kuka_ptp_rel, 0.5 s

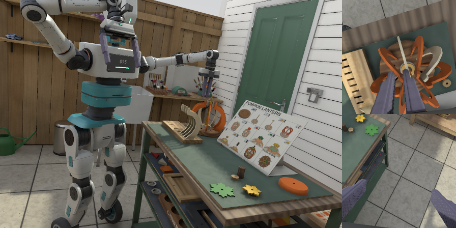R joints 153 51 -112 113 107 -90 66, 441 -251 401, 49 -9 -87, -17 -99 0, 128. L joints 133 72 -119 88 102 -102 157, 429 480 245, 1 1 -100, 61 79 1, 16. Torso joints 403. Base. Camera 1191 -903 459, -57 78 -24, 77 61 16

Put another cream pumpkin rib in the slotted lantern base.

R: PTP_REL {A1 0.09, A2 -0.07, A3 0.06, A4 -0.05, A5 0.10, A6 -0.09, A7 0.01}
L: PTP_REL {A1 -2.75, A2 -11.20, A3 0.95, A4 8.36, A5 7.21, A6 7.13, A7 -19.02}
